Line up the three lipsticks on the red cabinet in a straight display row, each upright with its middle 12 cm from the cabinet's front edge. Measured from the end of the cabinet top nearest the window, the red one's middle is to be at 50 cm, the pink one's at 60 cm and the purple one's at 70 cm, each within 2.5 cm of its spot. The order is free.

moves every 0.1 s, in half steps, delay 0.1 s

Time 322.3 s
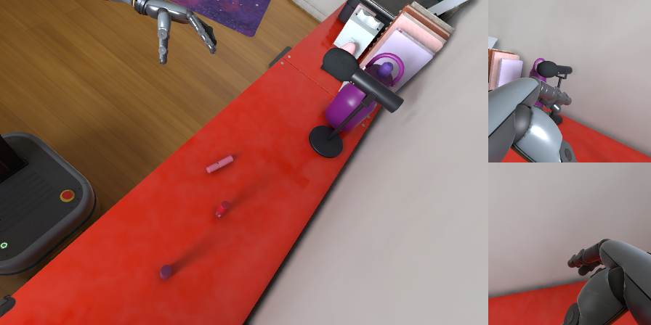C558 R461622238563565543556501417096t517487622i529606624m506607625r482607621e337628225 L501632386538552424408532476096t517513622i529394624m506393625r482393621e377643428

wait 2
Lr501511502
Lr504542495
Lr505563468
Lr504553450
Lr501525456
hold
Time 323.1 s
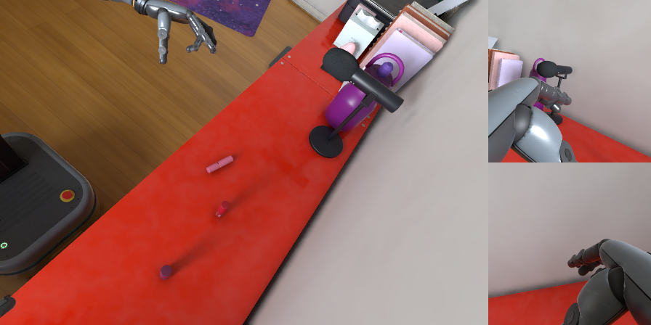C558 R461622238563565543556501417096t517487622i529606624m506607625r482607621e337628225 L501632386538552424408532476096t517513622i529394624m506393625r487459583e377643428

Lr500501493
Lr500499495
L504504491499502503500t500494502i499506501m500506500r500499496
L512512477499502505500t500489502i499511501m500512500
L523522459500504507500t500488502i499511501m500512500r500500499
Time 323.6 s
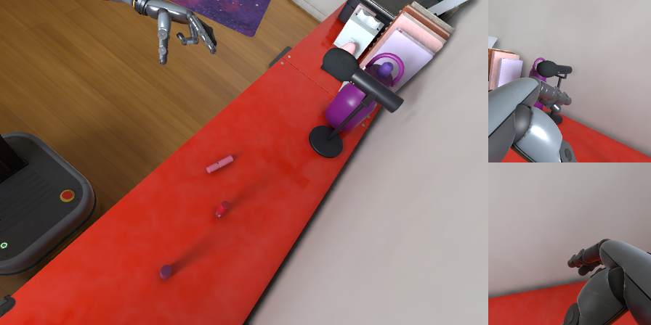C558 R461622238563565543556501417096t517487622i529606624m506607625r482607621e337628225 L501633385537552423408531476096t517510623i529398625m506396625r487460568e379643430

L534530442499506510500t500488500i499512500m500512500
L540538429498506513500t500490500i499512500m500512500
L544540424498506513500t500491500i499511500m500512500
L545540421500506512500t500489500i499511500m500512500
L545542421500506512500t500490500i499510500m500511500e582528486
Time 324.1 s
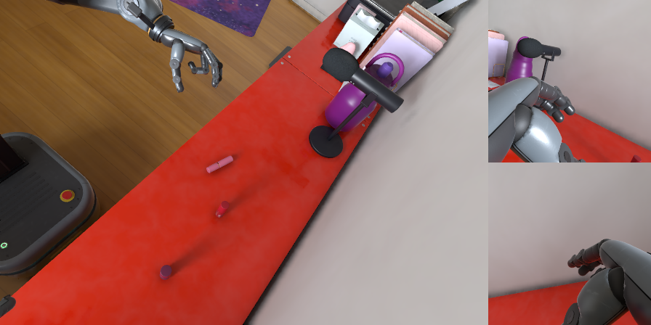C558 R461622238563565543556501417096t517487622i529606624m506607625r482607621e337628225 L511643367527554420404521481060t517493624i527417625m506416625r487460567e398645435

L545542421499506510500t500491500i500505500m500505500e579534473
L542542421499506510500t500498500i500501500e578532467
L541544419500506512500t500494499i500505499m500505499r500500499e576530464
L541544419500506512500t500500499i500502500m500502500r500500499e572526457
L540542422500506512500t500496499i500503499m500502499
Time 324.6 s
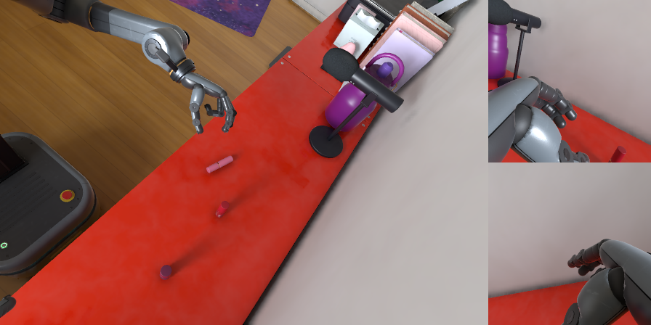C558 R461622238563565543556501417096t517487622i529606624m506607625r482607621e337629225 L523655345517556419401510487040t517482624i526426624m506425624r487460567e420653426

L535542425498506513500t501485497i499507499m500507498r500500498
L526538437500504512500t500499500i500499500m500500501r500500501
L514528453500504509500t500496500i500501500m500502500r500501500
L507516473499504505500t499507502i500496501m500496502r500500501
L501506490m500498500
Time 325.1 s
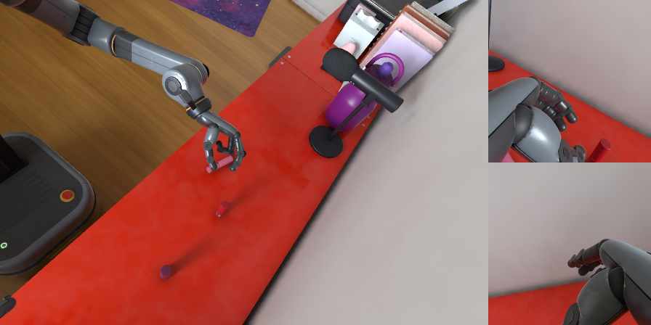C558 R461622238563565543556501417096t517487622i529606624m506607625r482607621e337628225 L530664328507556417400501492032t517476623i526428624m506428624r487460566e432656417

hold
Lt500502500m500499500
hold
L500508493
L503522482e501512481
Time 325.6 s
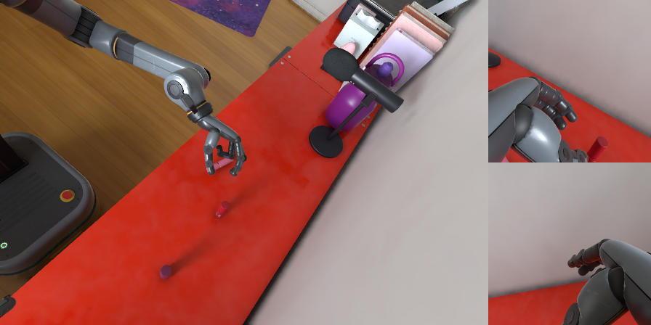C558 R461622238563565543556501417096t517487622i529606624m506607625r482607621e337628225 L530665327506556417400500493038t517481624i526426625m506426625r487460566e432656417

L506540467
L507554452
L507554448
L504542451
L501530458500498500500
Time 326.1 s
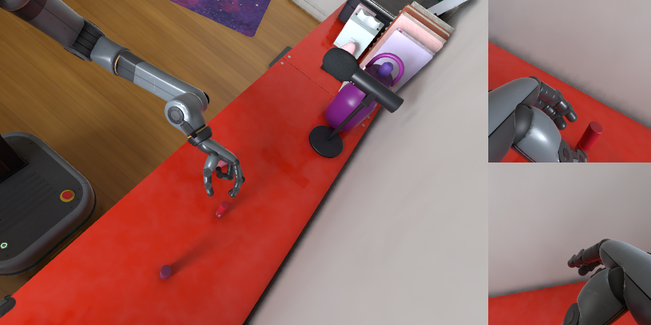C558 R461622238563565543556501417096t517487622i529606624m506607625r482607621e337629225 L532678316506556417400500493038t517481624i526426625m506426625r487460566e434660408

L503520468
L501514481
L500504493
hold
hold
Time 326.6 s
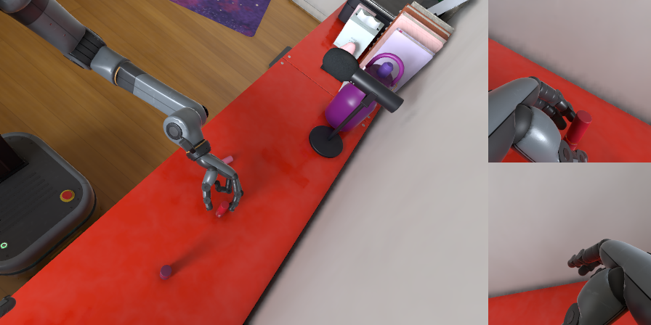C558 R461622238563565543556501417096t517487622i529606624m506607625r482607621e337629225 L532681311507556417400500492038t517481624i526426625m506426625r487460566e435661404

L500500500t500499500i500501500m500501500
Lt500494500i499505500m500505500
hold
Lt500495500i499506500m500505500
Lt500495500i499506500m500505500
Lt500496500i499506500m500505500
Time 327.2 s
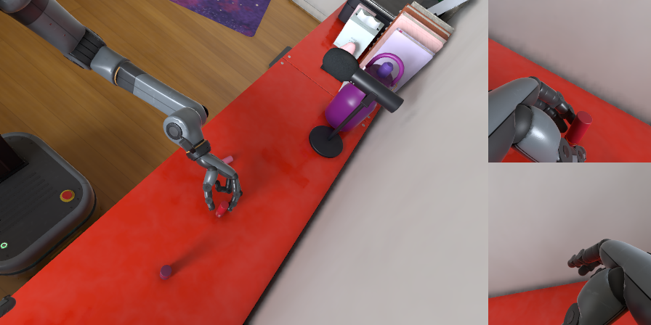C558 R461622238563565543556501417096t517487622i529606624m506607625r482607621e337629225 L532681311507556417400500492025t517475624i525433625m506432625r487460566e435661404

Lt500496500i499506500m500505500
Lt500495500i499506500m500505500
Lt500495500i499506500m500505500
Lt500500499i500501500m500505500
Li500501499m500505500
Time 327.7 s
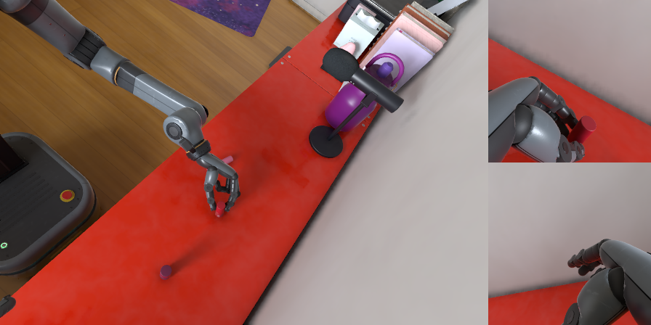C558 R461622238563565543556501417096t517487622i529606624m506607625r482607621e337629225 L532681311507556417400500492016t517471624i525439626m506439625r487460566e435661404

Lt500496499i500505498m500501499
Lt501491499i499507499m500501499
Lt501486497i499508498m500502498r500500497
Lt501486497m500504498
L500494500i499509497r500500497
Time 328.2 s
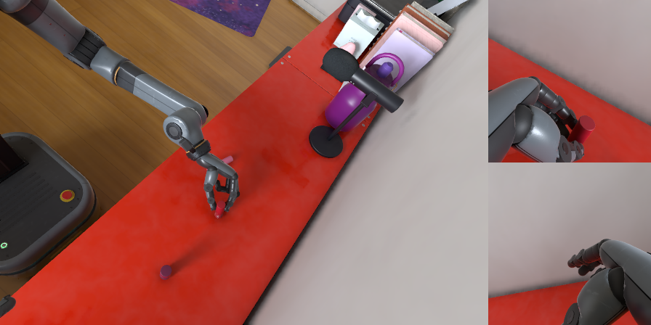C558 R461622238563565543556501417096t517487622i529606624m506607625r482607621e337629225 L532681311507556417400500492013t516470624i525440625m506441624r487460564e435661404

L500486500r500500497
L500478500t502488497r500500497
L498472501e500502496
L498474501t503488497r500500497
L500478500
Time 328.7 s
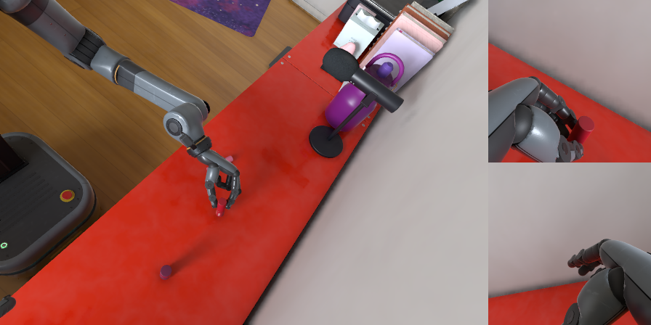C558 R461622238563565543556501417096t517487622i529606624m506607625r482607621e337629225 L532675311507556417400500492013t516470624i525440625m506441624r487460560e435662403

L500486500
L500494500r500499498
hold
hold
Lr500499499
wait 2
L484500493501504502500
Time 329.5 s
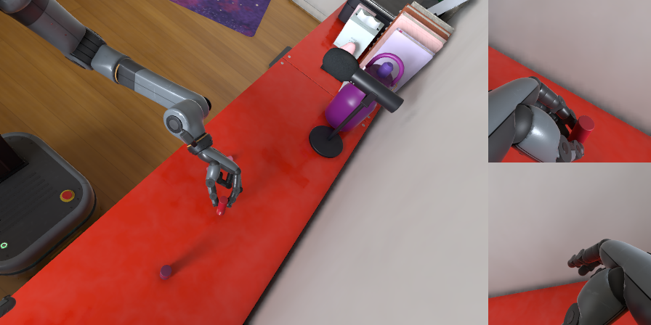C558 R461622238563565543556501417096t517487622i529606624m506607625r482607621e337629225 L532673311507556417400500492013t516470624i525440625m506441624r487458557e435661404

L468500484501510502500
L447498472498514501500
L433494463498518501500e482504505
L422492457499520503500e480506502
L417490455499520503500e483504503
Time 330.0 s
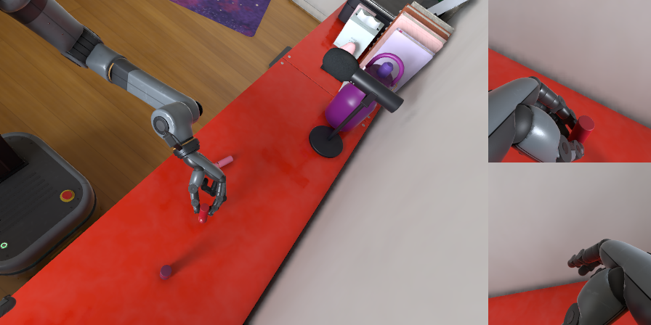C558 R461622238563565543556501417096t517487622i529606624m506607625r482607621e337628225 L516673303495556417400499506013t516470624i525440625m506441624r487458557e432662405

L415492456499520503500e484504504
L417498455499522503500e488504502
L426506459499522503500e494502501
L439514466498522501500e499498503
L460526479500518500500e505496504
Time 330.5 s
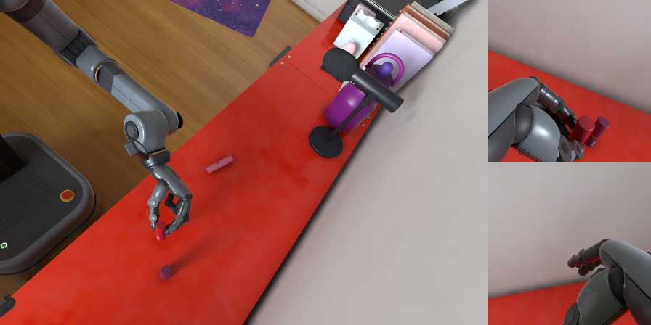C558 R461622238563565543556501417096t517487622i529606624m506607625r482607621e337628225 L495673291477555419403497525013t516470624i525440625m506441624r487458557e429663406

L483532491501514502500e507496505
L495530496
L499524498
L500518500
L500512500
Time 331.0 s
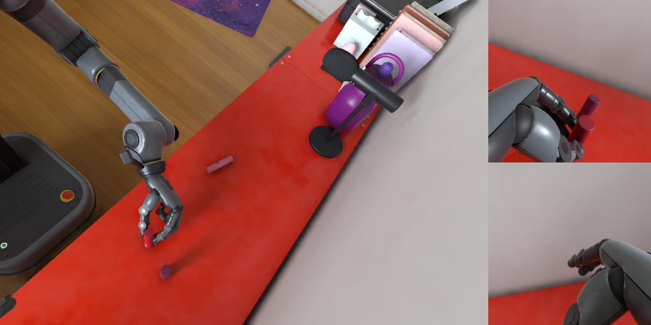C558 R461622238563565543556501417096t517487622i529606624m506607625r482607621e337628225 L493681290472555421405496531013t516470624i525440625m506441624r487458557e430662406

hold
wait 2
Lt501494499i500504499m500502500
Lt499500500i500501500m500500501
Lt500501500i500499500m500499500
Lt500502500i500498500m500498500
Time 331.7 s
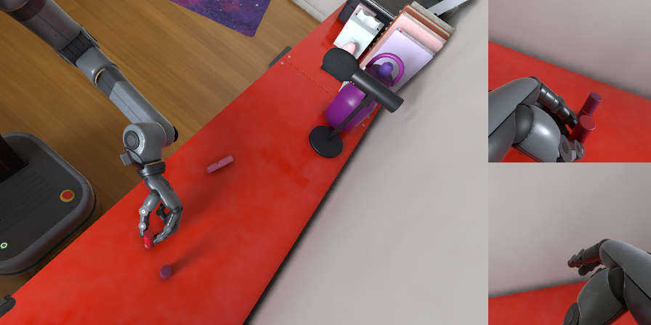C558 R461622238563565543556501417096t517487622i529606624m506607625r482607621e337628225 L492681290472555421405496531014t517471624i525439626m506441625r487458557e430662406

Lt500502500i500498500m500497500
Lt500503500i500497500m500496500
Lt500507499i501491499m500491500r500501504
Lt500509499i501488499m500488500r500502506
Lt500506499i501491499m500490500r500502507
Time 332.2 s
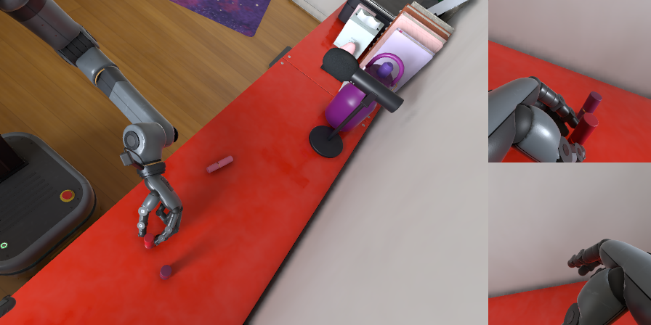C558 R461622238563565543556501417096t517487622i529606624m506607625r482607621e337628225 L492681290472555421405496531026t517476624i525432625m506434624r487459559e430662406

L500500500t500503500m500494500r500501506
hold
hold
L502494508r500500501
L506486519
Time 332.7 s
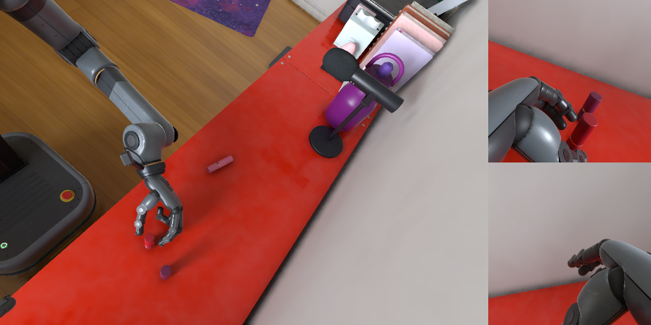C558 R461622238563565543556501417096t517487622i529606624m506607625r482607621e337628225 L492681290472555421405496531039t517481623i526426625m506426624r487460566e430662406

L512476532
L518466547
L519452554e502482536
L518434552e505480534
L514424545e512478530
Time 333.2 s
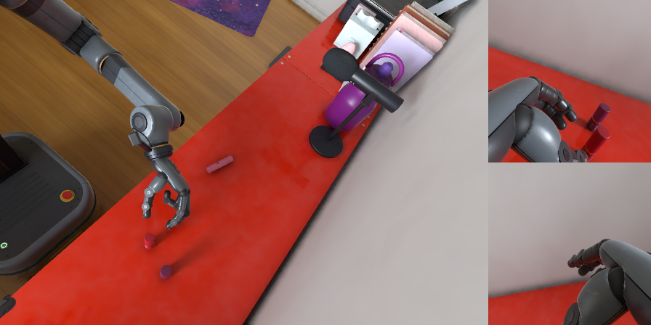C558 R461622238563565543556501417096t517487622i529606624m506607625r482607621e337629225 L497672301472555421405496530039t517481624i526426625m506426624r487460566e431658415

L512422537500502500500e517478525
L510434529
L507452521
L505472513
hold
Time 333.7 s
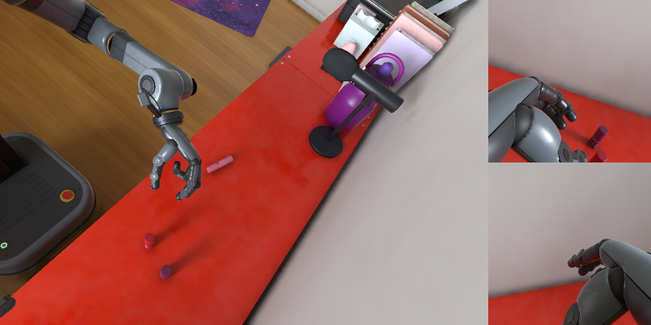C558 R461622238563565543556501417096t517487622i529606624m506607625r482607621e337628225 L499654310472555421405496531039t517481624i526426625m506426624r487460566e434653420

hold
L500500500
hold
L499498498
L496498493501504497500
L492498482504510491500e522490501
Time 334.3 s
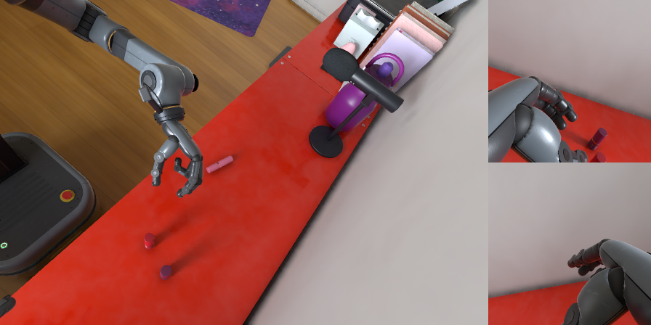C558 R461622238563565543556501417096t517487622i529606624m506607625r482607621e337628225 L499654309471555422405497532039t517481624i526426625m506426624r487460566e435653420

L485498469508514486500e539478503
L475498461512520481500e550468503
L472500459517526477500e562456504
L471506461521528472500e569444504
L473514469526530469500e572430505
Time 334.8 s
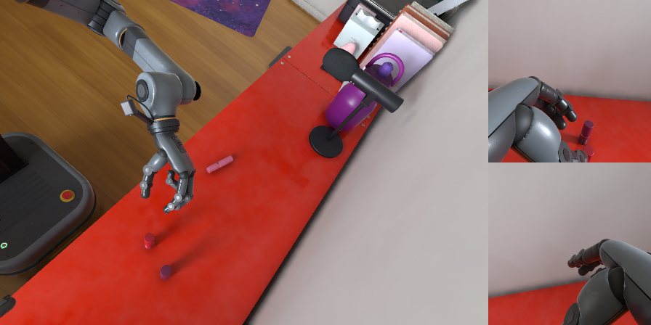C558 R461622238563565543556501417096t517487622i529606624m506607625r482607621e337629225 L493655300469571436415509551039t517481624i526426625m506426624r487460566e449643421

L480522481529530465500e571418503
L494528497530528464500e565410504
L509532516534526462500e559398506
L525532536534522462500e545392506
L541526552535516464500e531388510
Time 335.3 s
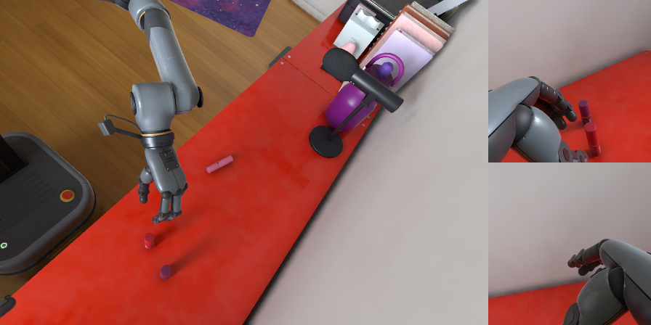C558 R461622238563565543556501417096t517487622i529606624m506607625r482607621e337629225 L494663303485594468435515575039t517481624i526426625m506426624r487460566e466617422

L555518568536512466500e519388510
L565510578532506468500e506396510
L568500583530502471500e492406514
L565490585526500473500e487416510
L560486581522498478500e480430514
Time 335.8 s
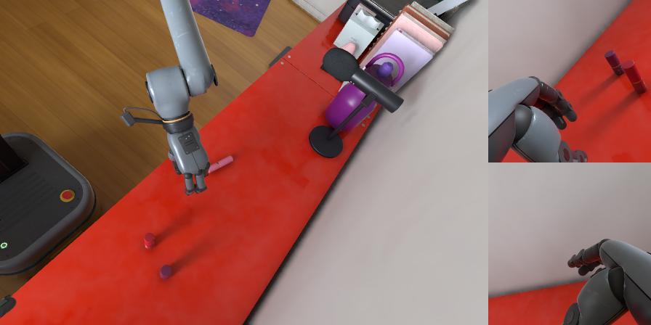C558 R461622238563565543556501417096t517487622i529606624m506607625r482607621e337628225 L512665325512599498443509582039t517481624i526426625m506426624r487460566e466590426

L551484572518496483500e479446512
L538484559514496488500e482460508
L526488541508498491500e487472505
L514494520506498494500
L504498507
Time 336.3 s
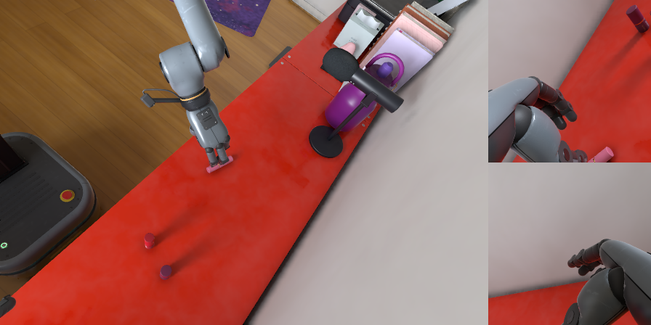C558 R461622238563565543556501417096t517487622i529606624m506607625r482607621e337628225 L522661340523597509441506581039t517481624i526426625m506426624r487460566e462580428

hold
hold
L506512503t500499500i500501500m500501500
L513526506t500497500
L521544513t501493499i500503499m500503499r500499498
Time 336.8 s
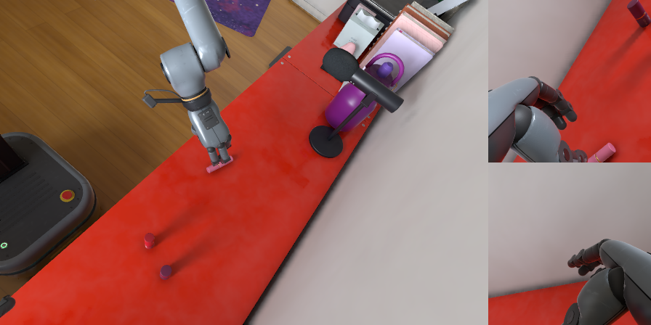C558 R461622238563565543556501417096t517487622i529606624m506607625r482607621e337628225 L523664340523597510441506581037t517480624i526426625m506426624r487460566e463582428

L529558518t500499500i500501500m500501500r500500501
L528568516t500502500m500500501r500500501
L523568512m500499501
L518560508
L513548506
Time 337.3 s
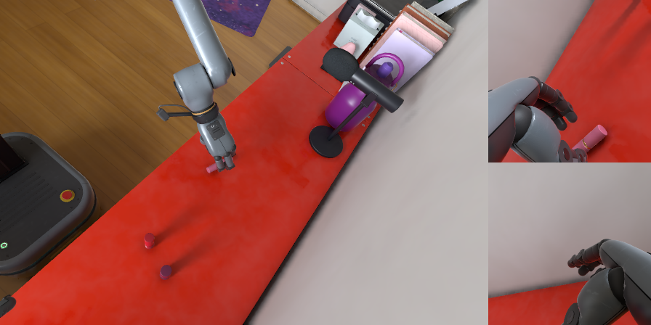C558 R461622238563565543556501417096t517487622i529606624m506607625r482607621e337628225 L529681344523597510441506581036t517480623i526427625m506427625r487460567e466592426

L509534504
L505524501
L503514501
hold
hold
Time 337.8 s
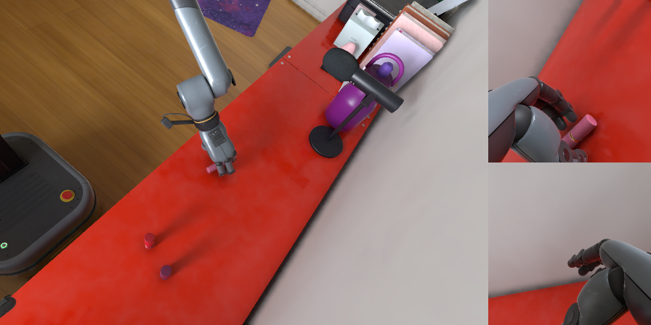C558 R461622238563565543556501417096t517487622i529606624m506607625r482607621e337628225 L531687345523597510441506581036t517480623i526427625m506427625r487460567e468596425

hold
hold
L500504500
L500506500
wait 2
L501504502498500501500t500495500i500505500m500506500
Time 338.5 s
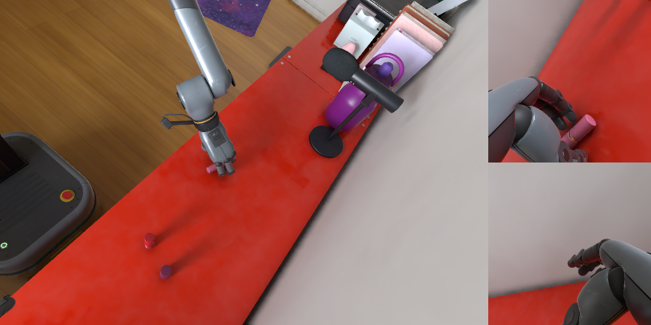C558 R461622238563565543556501417096t517487622i529606624m506607625r482607621e337628225 L531687345523597510441506581036t516480623i526427625m506427625r487460567e468596424

hold
Li500505500m500506500
Lt501496500i500505500m500506500
L500504500t501496500i500505500m500506500
Lt501496500i500505500m500506500
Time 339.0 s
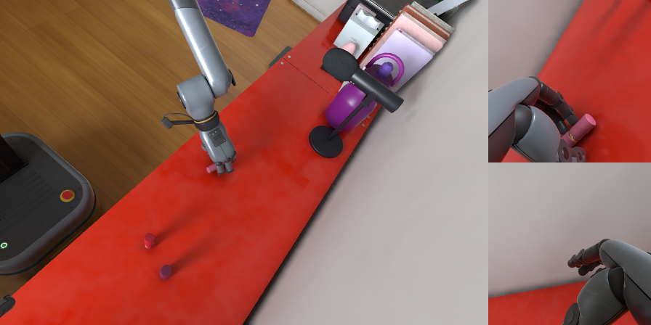C558 R461622238563565543556501417096t517487622i529606624m506607625r482607621e337628225 L531687345523597509441506581024t516476624i525435625m506436625r487460567e468596425

Lt501495500i500505500m500506500
Lt501495500i500505500m500506500
Lt501494500i500505500m500506500
Lt501497500i500505500
Lt501499500i500505500m500501499
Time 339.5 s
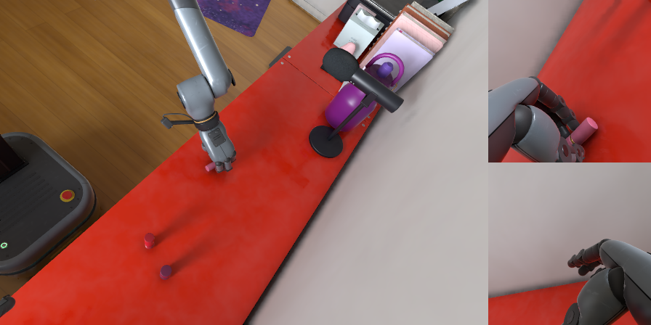C558 R461622238563565543556501417096t517487622i529606624m506607625r482607621e337628225 L531687345523597509441506581014t516473624i525442625m506443626r487460567e468596425

Lt501496500i500501500m500503499
Lt501492498i500502499m500504498r500500499
Lt502487497i500503498m500506497r500500497
Lt502485496i500505498m500507497
Lt502487497r500500497
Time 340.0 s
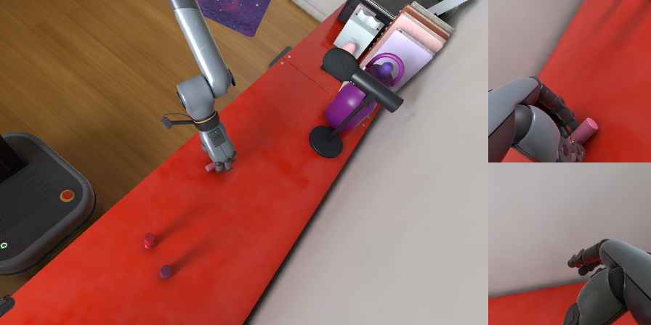C558 R461622238563565543556501417096t517487622i529606624m506607625r482607621e337628225 L531687345523597509441506581013t516472624i524443624m506444625r487460564e468596425

L500498500r500500497
L500488500r500500497
L500474500r500500497
L500462500
L500460500r500500497
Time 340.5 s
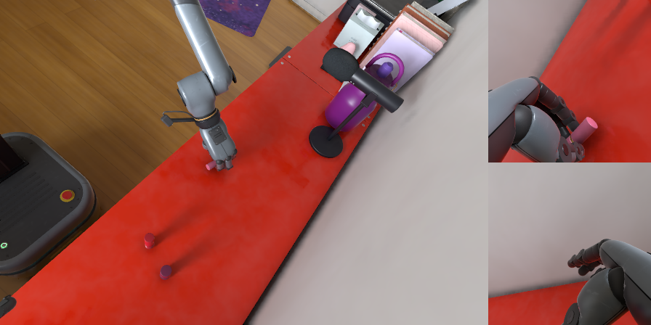C558 R461622238563565543556501417096t517487622i529606624m506607625r482607621e337628225 L531682345523597509441506581012t516472624i524443625m506444625r487460560e467593425

L500466500
L500478500
L500490500500502500500r500499499
hold
hold
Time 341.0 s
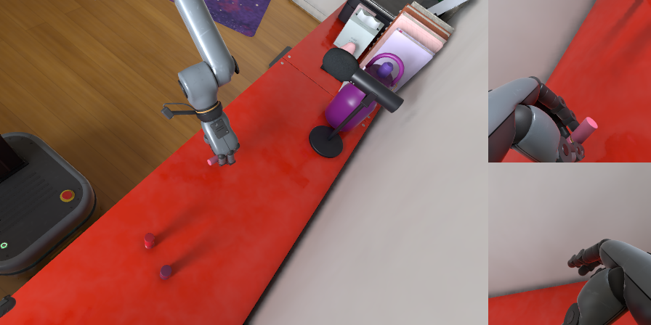C558 R461622238563565543556501417096t517487622i529606624m506607625r482607621e337628225 L531677345523597509442506581012t516472624i524443625m506444625r487459558e466590426

Lt501487497r500499499
L498500497498498501500
L495498491493496504500
L490496487483492507500
L488496484476488511500
L485494481471486514500
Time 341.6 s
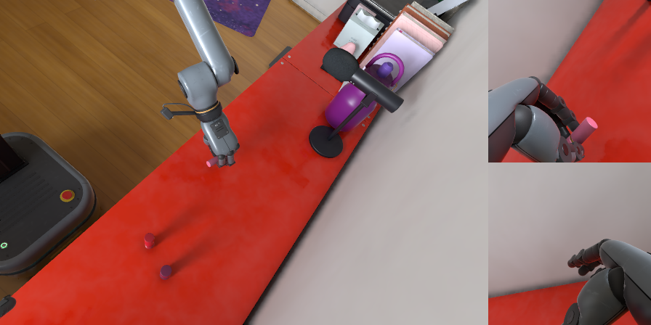C558 R461622238563565543556501417096t517487622i529606624m506607625r482607621e337628225 L529677343519598502438511578012t516472624i524443625m506444625r487458557e465590427

L483494478469486515500
L482494476469486515500
L481492474469486515500
L480492472469486515500
L480492472469486515500
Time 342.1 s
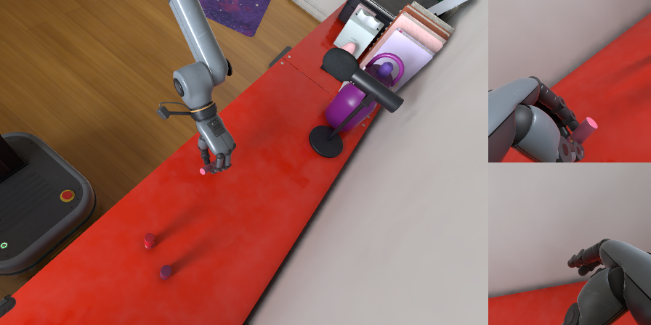C558 R461622238563565543556501417096t517487622i529606624m506607625r482607621e337628225 L524675335507597475426522564012t516472624i524443625m506444625r487458557e464590428

L477492472468486516500
L477492472468486516500
Re500500500 L477494472469486515500e489538513
Re499500498 L479494471469484515500e479566524
L478494473469484515500e445636536
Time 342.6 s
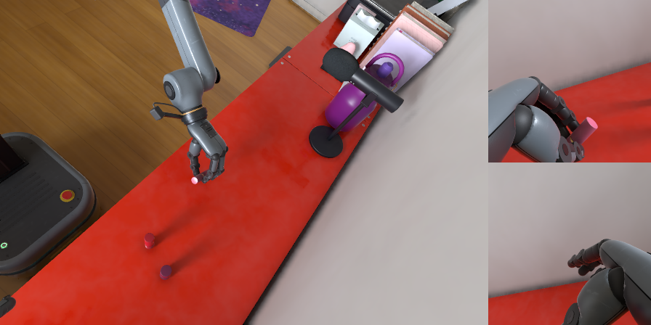C558 R461622238563565543556501417096t517487622i529606624m506607625r482607621e337628225 L518673326498586448415526546012t516472624i524443625m506444625r487458557e462599431

L480492472471482514500e461592525
L492494486469476515500e461578516
L489490476465480515500
L483498478469484515500
L484500479469484515500
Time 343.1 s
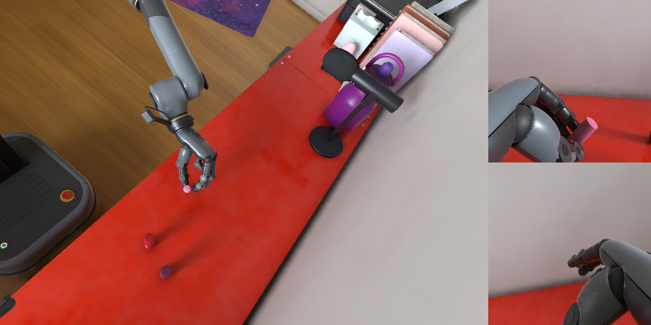C558 R461622238563565543556501417096t517487622i529606624m506607625r482607621e337628225 L512671318497567426406524525012t516472624i524443625m506444625r487458557e450624434

L484502479469484515500
L484504479468486513500
L486508483468486513500t500488497r500499500
L489512485469484515500
L492518491469484515500
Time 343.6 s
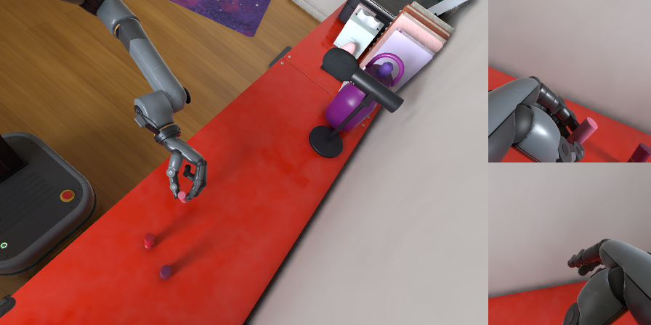C558 R461622238563565543556501417096t517487622i529606624m506607625r482607621e337628225 L508672312502543410401515505012t516472624i524443625m506444626r486458557e435645429

L493524495469486515500
L495528496476490511500
L498528497487494505500
L499522498
L500518500
